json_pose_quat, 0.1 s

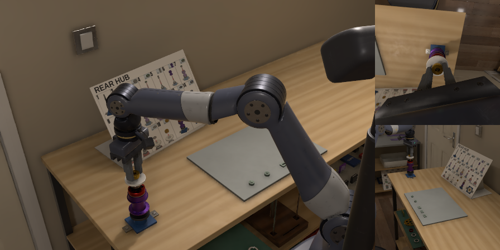R 509 318 185, -1 0 -100, -37 93 0, 27. Base. Camera -347 741 938, 69 -49 -54, -60 -80 -4
{"arm": {"position": [0.509, 0.318, 0.185], "rotation": [0.006, 0.189, -0.982, -0.001], "gripper": 0.027}, "base": [0.000, 0.000, 0.000]}

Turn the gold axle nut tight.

{"arm": {"position": [0.510, 0.317, 0.185], "rotation": [0.006, 0.180, -0.984, 0.000], "gripper": 0.000}}
